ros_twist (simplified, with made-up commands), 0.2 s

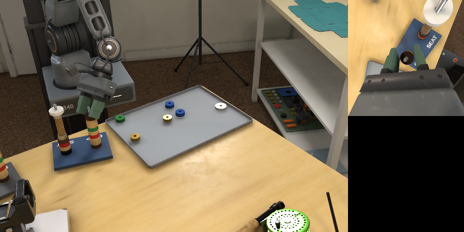R 421 -5 139, 39 -52 -76, -80 -60 0, 37. Base. Camera 1396 -92 729, -79 28 -55, 36 93 -4

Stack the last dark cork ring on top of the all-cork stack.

twist: {linear: {x: 0.000, y: 0.000, z: 0.000}, angular: {x: 0.00, y: 0.00, z: 0.00}}
gripper: {position: 0.042}
cmd_vel: {linear: {x: 0.000, y: 0.000}, angular: {z: 0.00}}
